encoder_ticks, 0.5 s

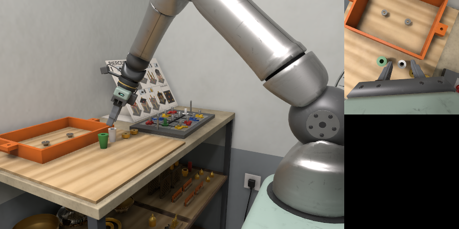R joints 1 41 -27 91 52 47 97, 656 -143 85, 36 20 -91, 47 -88 0, 50. Torso joints 477. Base. Camera 52 559 328, 46 -86 -24, -88 -47 1
2057,2510,1742,3081,2637,2578,3157,50,477,0,0,2048

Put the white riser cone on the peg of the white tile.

2065,2527,1757,3087,2653,2558,3136,50,477,0,0,2048
